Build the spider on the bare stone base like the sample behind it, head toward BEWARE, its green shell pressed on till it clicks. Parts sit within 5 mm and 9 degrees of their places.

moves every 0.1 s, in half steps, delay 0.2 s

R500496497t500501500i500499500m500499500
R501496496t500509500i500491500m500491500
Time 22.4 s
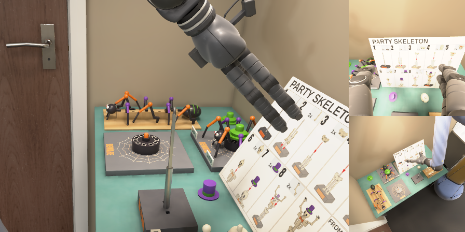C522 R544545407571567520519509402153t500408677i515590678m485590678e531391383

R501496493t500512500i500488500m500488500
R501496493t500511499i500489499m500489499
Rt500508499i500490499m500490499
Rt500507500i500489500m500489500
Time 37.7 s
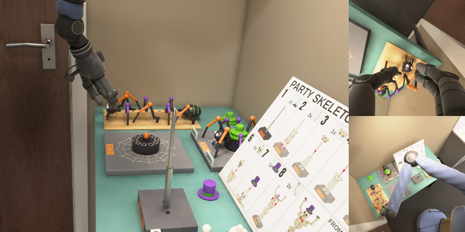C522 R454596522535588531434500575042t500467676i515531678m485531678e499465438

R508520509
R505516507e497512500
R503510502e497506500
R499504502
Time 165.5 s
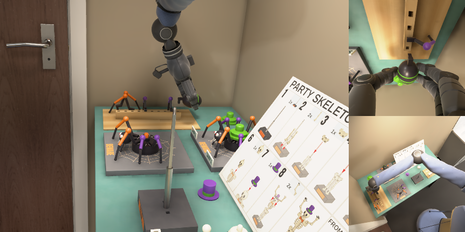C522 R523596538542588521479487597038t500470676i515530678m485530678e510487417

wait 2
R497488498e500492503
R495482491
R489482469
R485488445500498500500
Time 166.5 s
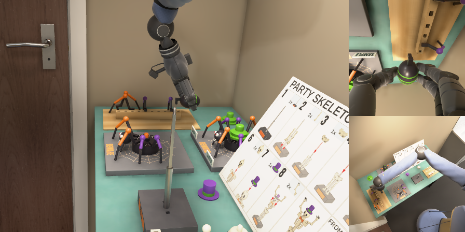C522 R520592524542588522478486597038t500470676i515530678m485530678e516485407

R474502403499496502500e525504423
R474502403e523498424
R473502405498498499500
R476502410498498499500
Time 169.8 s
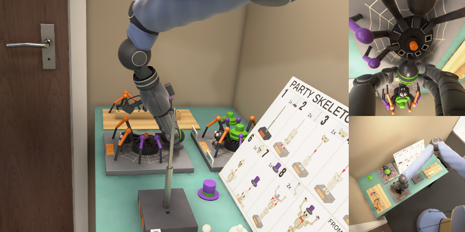C522 R507601474541588525474486595038t500470676i515530677m485530678e527488366

hold
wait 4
R496498499
R496502499
R496504499
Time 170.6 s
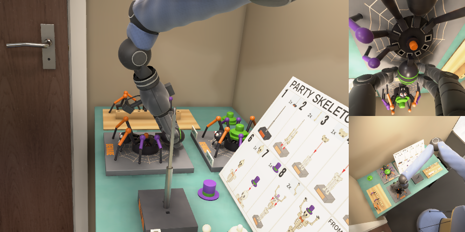C522 R507601474541588525473486595038t500470676i515530678m485530678e527488366

R497494500
R496492499t500521493i500482495m500481494
hold
hold
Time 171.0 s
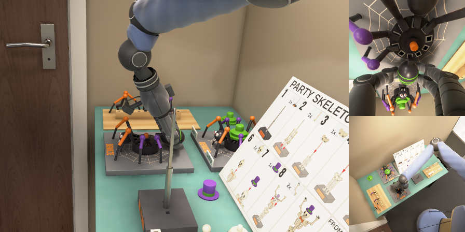C522 R507601474541588524474486595038t500470676i515530677m485530678e527488366

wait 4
R498496499
hold
hold
hold
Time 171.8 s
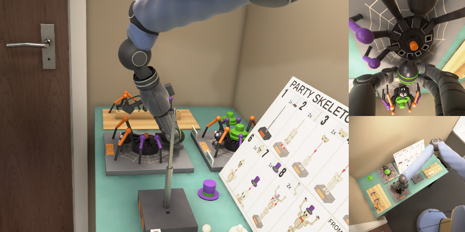C522 R507601474541588524474486595038t500470676i515530678m485530678e527488366

hold
R497498500
R497502500
R497504500
R496504499
R496494499
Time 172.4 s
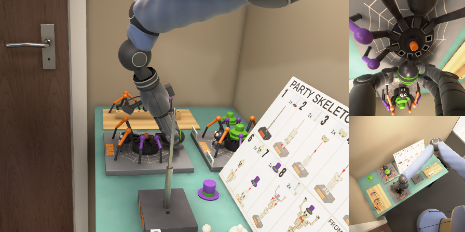C522 R507602474541588524474486595038t500470676i515530677m485530678e527488366

hold
hold
hold
hold
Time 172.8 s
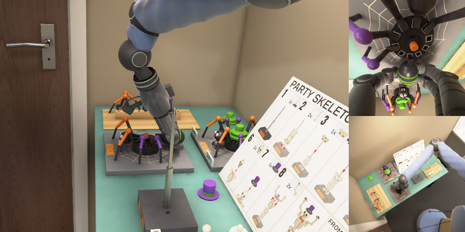C522 R507601474541588524474486595038t500470676i515530678m485530678e527488366

hold
R498496499
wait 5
R497496500
hold
hold
hold
R497500500
R497502500
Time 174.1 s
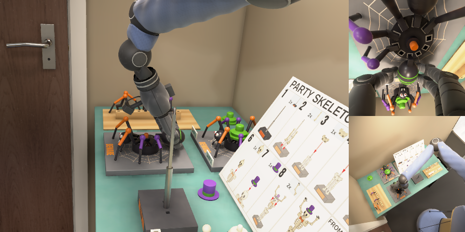C522 R508601474541588524474486595038t500470676i515530678m485530678e527488366

R498502499
R498502499
R497502500
R497502500
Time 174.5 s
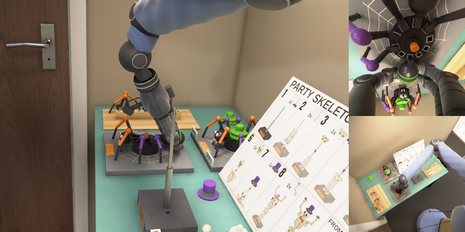C522 R508602474541588524474486595038t500470676i515530678m485530678e527489365

hold
R498498499
hold
hold
Rt500516496i500486496m500486496
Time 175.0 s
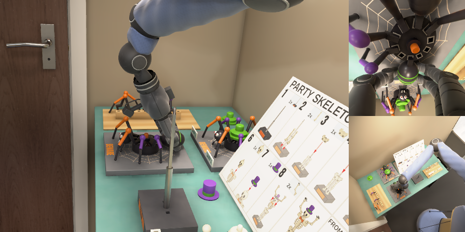C522 R508603474541588524474486595038t500470676i515530678m485530678e527489365

Rt500505499i500495499m500495499
Rt500499500i500501500m500501500
Rt500498500i500502500m500502500
Rt500497500i500503500m500503500
Rt500496500i500504500m500504500
Rt500491500i500509500m500508500
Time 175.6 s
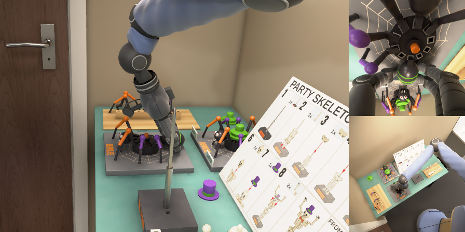C522 R508603474541588524474486595042t500468676i515532678m485532678e527489365

Ri500507500
hold
hold
hold
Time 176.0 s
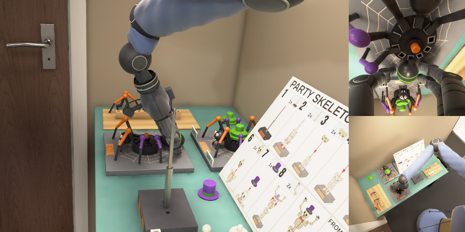C522 R508603474541588524474486595056t500460676i515539678m485538678e527489365

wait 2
R494490498
R491482495
R487470495
R485462493
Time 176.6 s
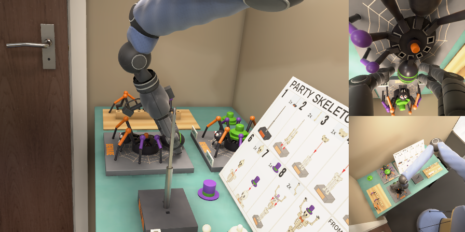C522 R507602474541588525473486595060t500458676i515540678m485540678e527489365

R485462493
R485468493
R488478496
R492486497
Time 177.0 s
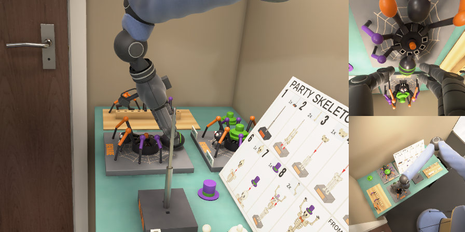C522 R505595472541588525473485595060t500458676i515540678m485540678e527486365

hold
hold
R497496500
hold
Rt500504500i500496500m500496500e500494500
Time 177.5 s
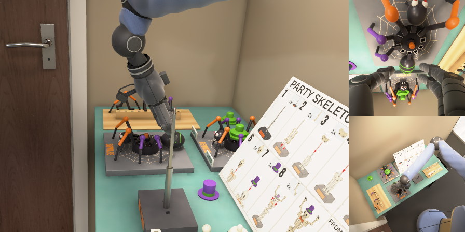C522 R504593472541588525473486595060t500458676i515540678m485540678e528485365

R493490499t500511500i500488500m500488500
R488482506t500511500e502474514
R480480525t500511500i500488500m500488500e500454546
R474480546499496502500t500504500i500498500m500498500e498444562
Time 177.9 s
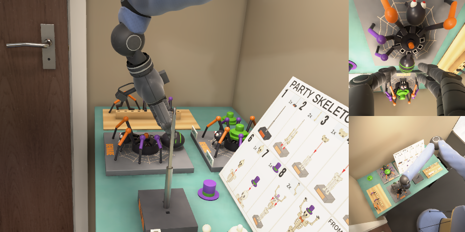C522 R503592472541588525474486595047t500465676i515534678m485534678e528484366

R469484569498486503500t500506499i500496499m500496499e494468556
R468484584499476504500t500502500i500497500m500497500e494486541
R467486591501470506500t500504500i500496500m500496500e493506528
R467486591501466506500t500503501i500496501m500496501e491524521
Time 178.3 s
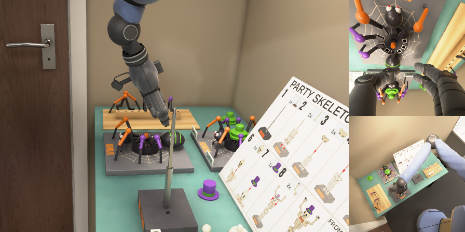C522 R498589484538589527467486593032t500473676i515527678m485527678e527474379

R466488593502464504500t500503499i500498499m500498499e492520524
R467488594505464504500t500512496i500490497m500490497e490512525
R467488594505466504500t500503499i500497499m500497499e491510528
R469490588506468502500t500508498i500493499m500493499e489508530
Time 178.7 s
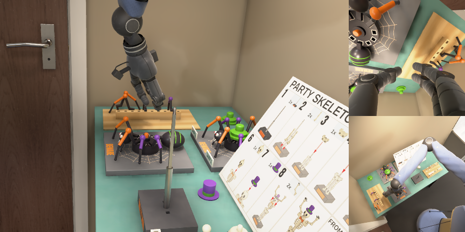C522 R491587505527590535445485582023t500477676i515522678m485522678e525476387

R474496579506474502500t500495503i500504502m500504502e491508528
R480502568506478502500
R487508553504486501500
R490512538503494500500
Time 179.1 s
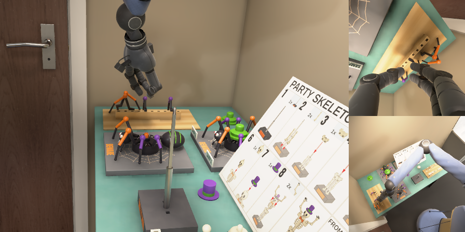C522 R485586524517589542429482568015t500481675i515518677m485518677e522476396

R494516523503498500500
R496514515t500499500
R501510508
R501508506
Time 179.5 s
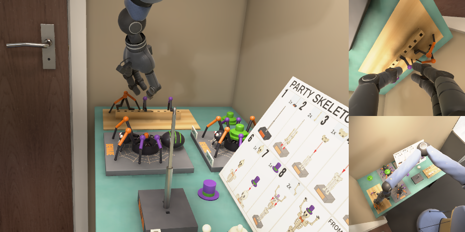C522 R483589532515589544426481564022t500478677i515521678m485521678e519479401

R498506503
R496502502
hold
hold
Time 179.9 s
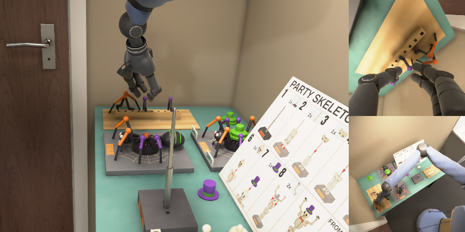C522 R484592533515588544426480564022t500477677i515521678m485522678e519481402

R498498499
hold
hold
R497496500
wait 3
R498502503
R498508509500502500500
R499514512500504500500
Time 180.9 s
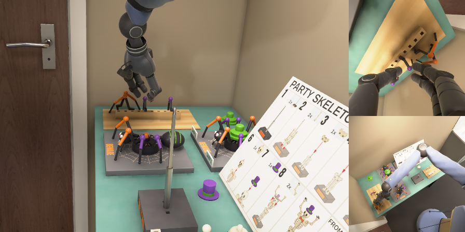C522 R484592534515588545426480564022t500477677i515521678m485522678e519481402

R499516512
R498512509
R499506504
hold
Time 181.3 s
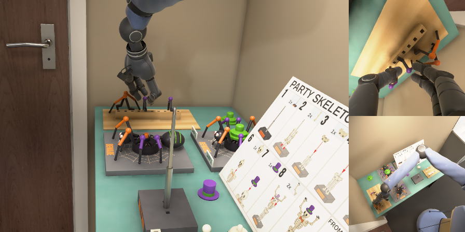C522 R484596536515588544427480565022t500477677i515521678m485522678e517484404

R498498499
hold
hold
Rt500505500i500496500m500496500
Ri500495500m500495500
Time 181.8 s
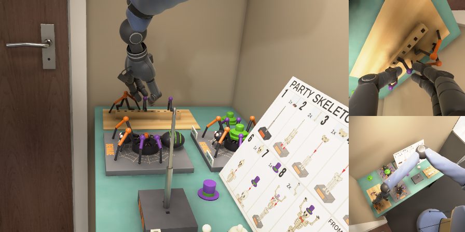C522 R484596536515588544427480565022t500477677i515521678m485522678e517485405

Rt500505500i500495500m500495500
Rt500505500i500495500m500495500
Rt500505500i500495500m500495500
Rt500505500i500495500m500495500
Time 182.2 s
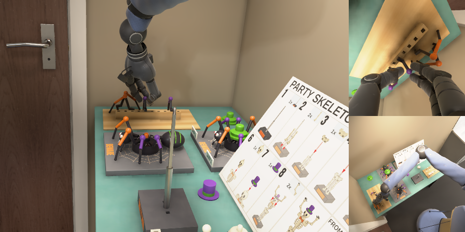C522 R484596536515588544427480565013t500482677i515517678m485517678e517485405

Rt500505500i500495500m500495500
Rt500505500i500495500m500499500
Rt500500499i500495500
Rt500502499i500499499m500497499
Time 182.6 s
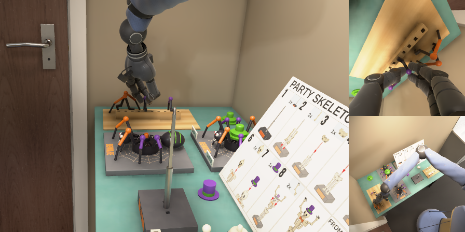C522 R484596536515588544427480565003t500487677i515512678m485513679e517485405

hold
hold
R497494500m500498499
R497488500
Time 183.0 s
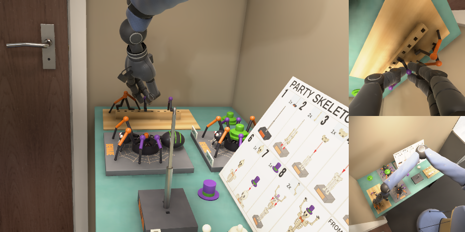C522 R484596536515588544427480565002t500487677i515510678m485512679e517485405

R497482500e499488504
R497480500
R497476500
R497474498
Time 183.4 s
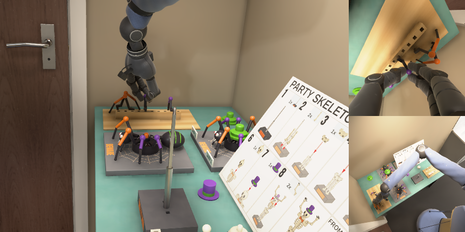C522 R484594537516588544427480565002t500488677i515511678m485513678e517483405

R498470499
R497472500
R496478499
R496486499
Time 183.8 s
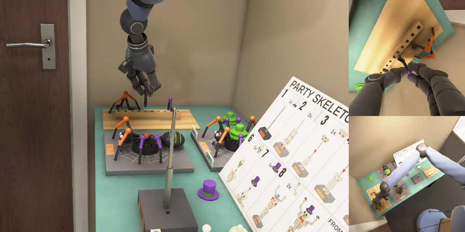C522 R484589536515588544427480565002t500488677i515511678m485512678e518480404

R497492500
hold
hold
R498490496
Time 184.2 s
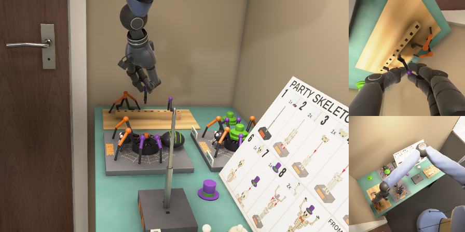C522 R484586536515588544427480565002t500488677i515511678m485512678e518479404

R497482490
R501482473498502499500
R504486450
R507492429500506500500e523490444
R509496413500512500500
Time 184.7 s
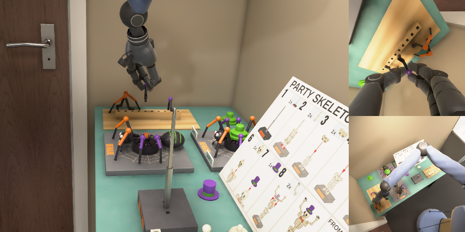C522 R485584534516588544427481566002t500488677i515511678m485512678e519477402

R510500403497514500500
R510502403497514500500
R510502406497516500500
R507502409497516500500e516496437
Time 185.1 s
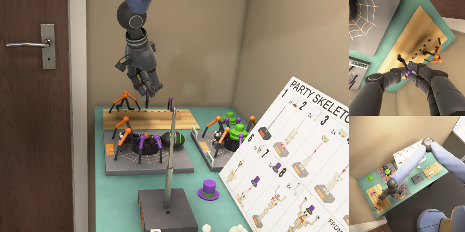C522 R487583515519589542432481571002t500488677i515511678m485512678e524476388

R507504419498512499500
R506504434498510499500
R502506446
R503506457
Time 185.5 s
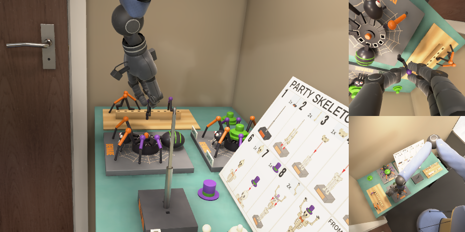C522 R490584495524589540440481578002t500488677i515511678m485512678e528476374

R501506470
R500506480
R499506489
R498506496500502500500
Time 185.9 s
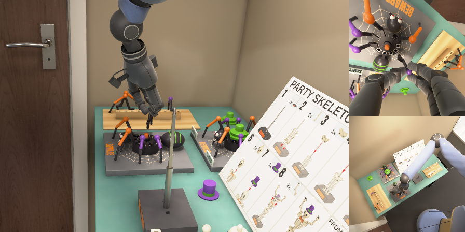C522 R491586485525589539442482579002t500488677i515511678m485512678e529477366

R498506499
hold
R496500499
R496498499
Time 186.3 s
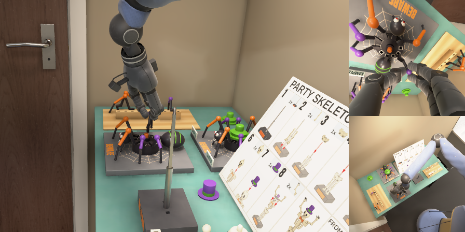C522 R491589484525589538443482580002t500488677i515511678m485512678e529478365

hold
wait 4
R497500500
R500504500
R500504500
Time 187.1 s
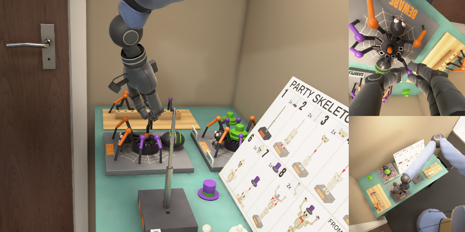C522 R491589484525589538443482580002t500488677i515511678m485512678e529478365

R497502500
R496502499
R496502499
R498502499
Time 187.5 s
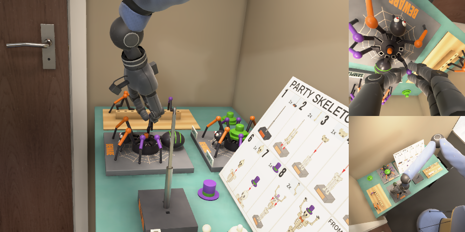C522 R491590484525589538443482580002t500488677i515511678m485512678e529479365

R498502499
Re502494497
hold
hold
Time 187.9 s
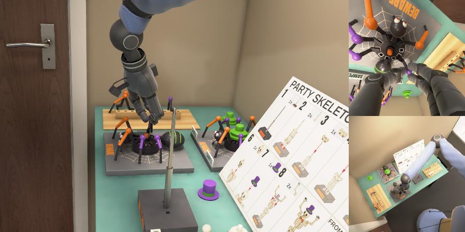C522 R491592484525589538443482580002t500488677i515511678m485512678e529480364

hold
R496502499
R496504499
R497506498
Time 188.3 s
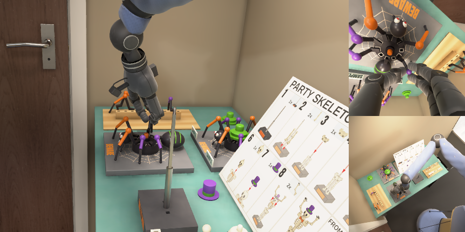C522 R492591484525589538443482580002t500488677i515511678m485512678e529478365

R498506499
R498506499
R497502500
hold
